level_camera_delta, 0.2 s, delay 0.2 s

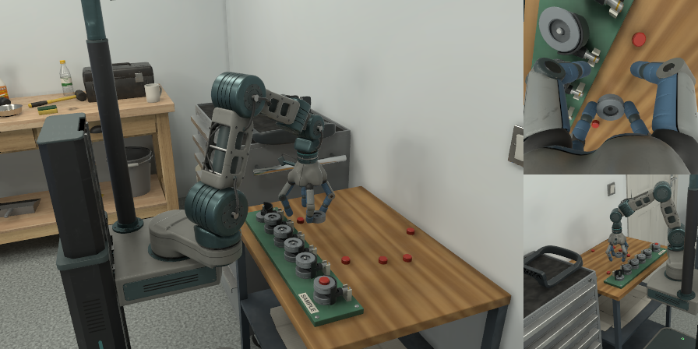R 114 628 1211, 0 100 0, 100 0 4, 76, tips 0 -52 158, 52 0 157, 0 43 158, -44 0 158. Base. Camera 714, -1 39 92, 100 3 0

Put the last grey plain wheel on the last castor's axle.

R420486537500443501485t500499500i500500500m500489497r511500497 B500500500
